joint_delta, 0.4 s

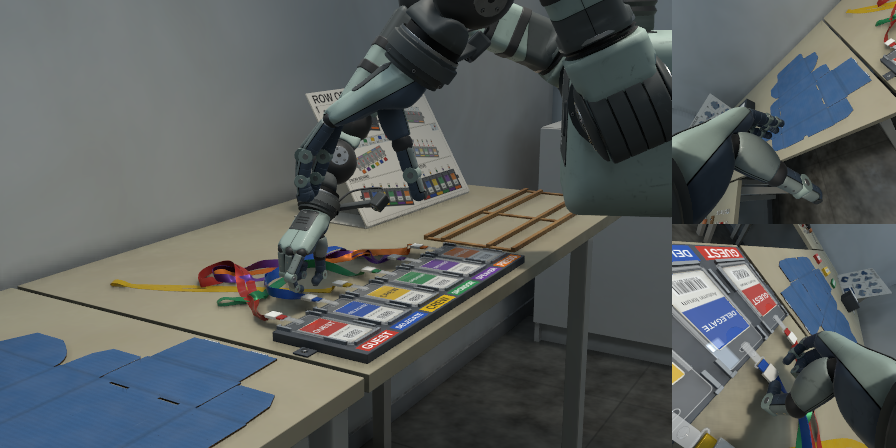R joints 122 -12 13 95 -24 -2 -47, 489 41 29, 0 0 -100, 36 93 0, 16, tips 14 19 91, 14 59 92, 5 37 62, -8 34 55. L joints 154 2 -86 121 -71 -21 -36, 327 458 270, 0 0 -100, -100 0 0, 81, tips 13 10 103, 18 -89 104, 3 -90 105, -11 -90 102. Torso joints 667. Base. Camera 190 1211 427, 21 -95 -24, -98 -21 -2

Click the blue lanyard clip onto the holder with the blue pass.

R505505521522521515492493t500505500i500495500m500500500r500500500 B500500500
